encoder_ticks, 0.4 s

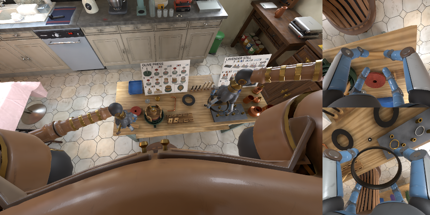R joints 80 104 -131 129 74 -49 -146, 421 -463 1022, 0 0 -100, -96 -27 0, 140, tips 0 -79 179, 79 0 179, 0 80 179, -80 0 179. L joints 74 60 -132 126 42 -79 7, 384 224 866, -1 -2 -100, -49 87 -2, 66, tips 0 43 179, 43 0 179, 0 -43 179, -43 0 178. Torso joints 521. Base. Camera 95 -7 1743, 42 -5 -91, -11 -99 0
2956,3236,556,3514,2891,1488,387,140,0,-79,179,79,0,179,0,80,179,-80,0,179,2895,2735,544,3487,2522,1152,2132,66,0,43,179,43,0,179,0,-43,179,-43,0,178,521,0,0,2048

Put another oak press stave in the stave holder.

2956,3238,558,3516,2892,1487,387,125,0,-60,177,45,5,174,0,43,175,-43,4,174,2883,2700,539,3484,2506,1142,2147,66,0,43,179,43,0,179,0,-43,179,-43,0,179,520,0,0,2048
